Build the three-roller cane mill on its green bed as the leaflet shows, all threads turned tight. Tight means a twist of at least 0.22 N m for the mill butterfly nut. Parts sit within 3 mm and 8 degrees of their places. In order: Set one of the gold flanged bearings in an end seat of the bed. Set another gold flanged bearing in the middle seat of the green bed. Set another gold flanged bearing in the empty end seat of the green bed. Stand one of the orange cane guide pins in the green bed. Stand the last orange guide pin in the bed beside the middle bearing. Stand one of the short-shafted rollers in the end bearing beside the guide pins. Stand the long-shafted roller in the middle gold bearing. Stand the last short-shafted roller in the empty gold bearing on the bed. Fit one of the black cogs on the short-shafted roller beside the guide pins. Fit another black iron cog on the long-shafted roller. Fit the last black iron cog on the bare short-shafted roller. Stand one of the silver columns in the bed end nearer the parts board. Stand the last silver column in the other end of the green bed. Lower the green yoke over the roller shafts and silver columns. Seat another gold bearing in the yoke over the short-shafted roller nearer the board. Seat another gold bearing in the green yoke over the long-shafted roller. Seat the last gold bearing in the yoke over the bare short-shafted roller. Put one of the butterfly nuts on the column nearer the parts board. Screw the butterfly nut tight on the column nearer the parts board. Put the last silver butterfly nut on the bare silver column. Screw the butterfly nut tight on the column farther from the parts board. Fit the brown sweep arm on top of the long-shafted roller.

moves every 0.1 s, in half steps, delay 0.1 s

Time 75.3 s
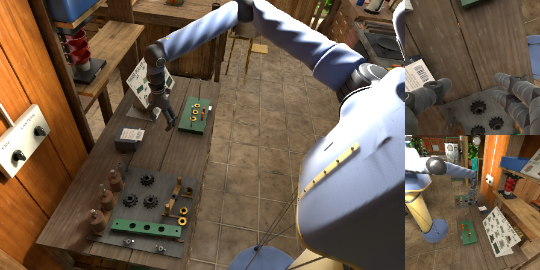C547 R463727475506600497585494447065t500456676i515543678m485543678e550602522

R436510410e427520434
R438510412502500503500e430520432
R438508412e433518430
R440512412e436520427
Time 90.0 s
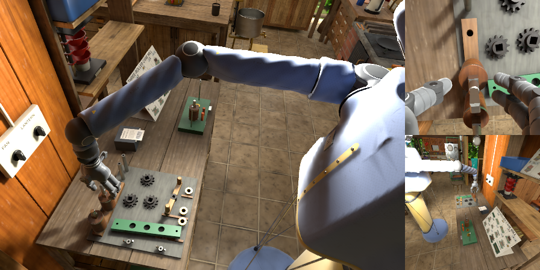C547 R413741390501600500596499471065t500455676i515543678m485543678e500619445

hold
hold
hold
hold
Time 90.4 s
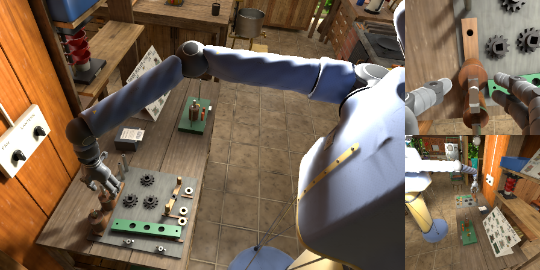C547 R413741390501600500596499471065t500455676i515543678m485543678e500619445

R503500498
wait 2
R502496499
hold
R503506498
R503520498
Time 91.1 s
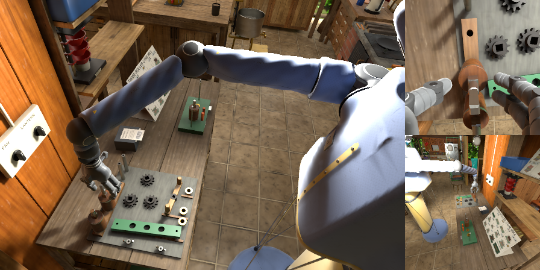C547 R413742390501600500596499471065t500455676i515543678m485543678e500619446

R503532498
R500536497
R500532497
R502522499500500500500
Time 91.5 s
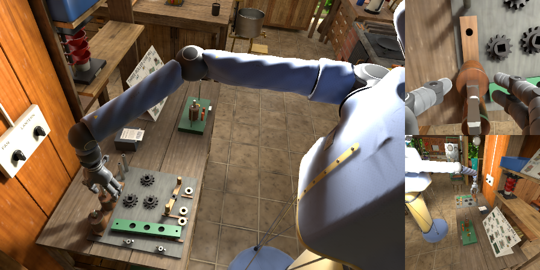C547 R413748390501600500596499471065t500455676i515543678m485543678e500623444

R503514498
hold
R503498498
Rt500504500i500496500m500496500
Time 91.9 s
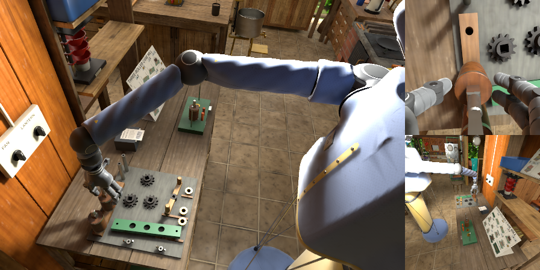C547 R413752390501600499596498471065t500455676i515543678m485543678e500626443

Rt500505500i500495500m500495500
Rt500505500i500495500m500495500
Rt500505500i500495500m500495500
Rt500505500i500495500m500495500
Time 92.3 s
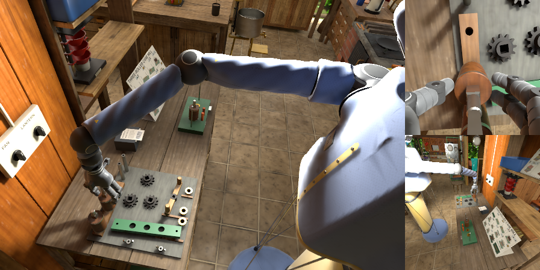C547 R413752390501600499596499471057t500460676i515539678m485539678e500626444

Rt500505500i500495500m500495500
Rt500499500i500495500m500499500
Rt500505499i500496499m500496499
Rt500516496i500489497m500487497
Rt500527491i500481494m500480494
Rt500529490i500479494m500478494
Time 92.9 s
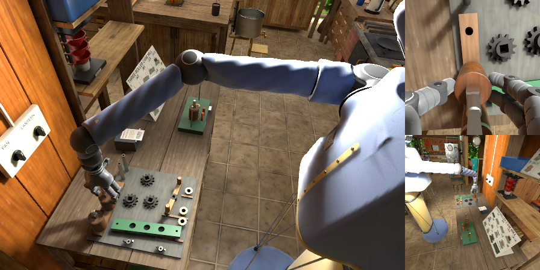C547 R413752390501600499596499471049t500463676i515534678m485535678e500626444

Ri500478494m500477494
Rt500528491
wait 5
R502494496
hold
hold
hold
R503480498e497488492
R504462502
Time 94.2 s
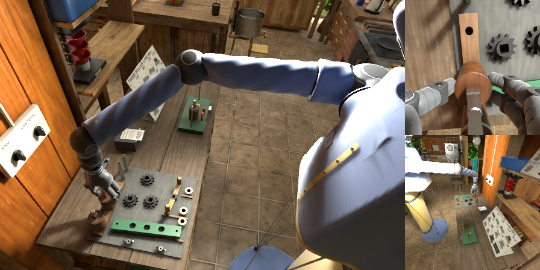C547 R413752390501600499596498471047t500464676i515533678m485535678e500626444

R514446520
R527440542
R541448569
R551460586
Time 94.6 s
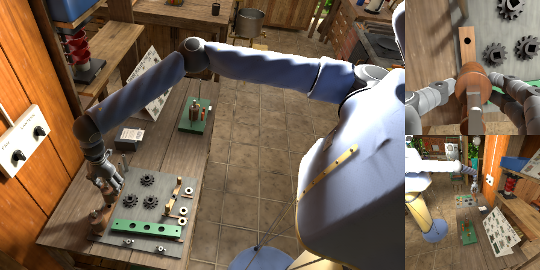C547 R417742397501600500596499471047t500464676i515533678m485535678e502618452

R556468593
R558470592
R556470590e544476586
R556470590e547478584
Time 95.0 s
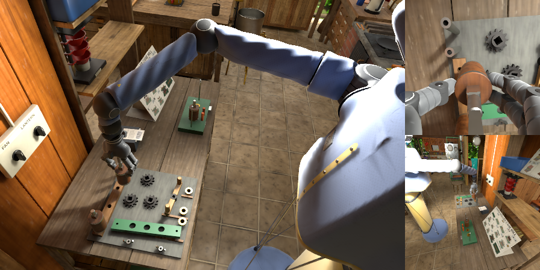C547 R429736417500600500596500471047t500464676i515533678m485535678e511612474

R556470590e552480583
R556468593e556482583
R556470593499500498500e556484576
R555470591e558484572
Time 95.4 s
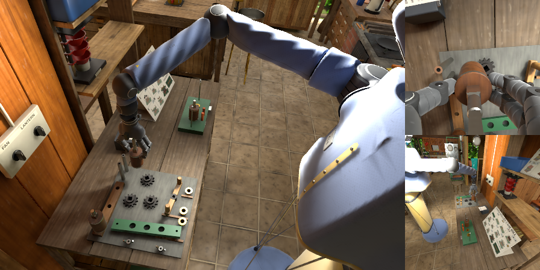C547 R441730438501600499596499471047t500464676i515533678m485535678e523607494

R554470590e560482568
R554470590e563482565
R555468591e568482565
R556468590e567488560
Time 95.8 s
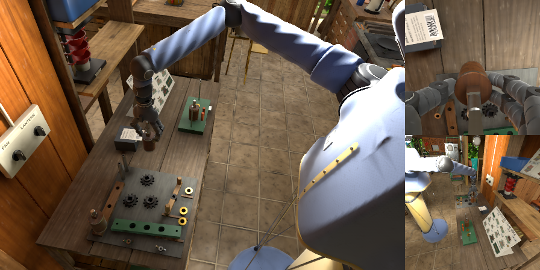C547 R453725458501600499596499471047t500464676i515533678m485535678e537602510

R556470590e572488560
R554470590500502500500e569486552
R555470591e573488551
R555470588e572488547
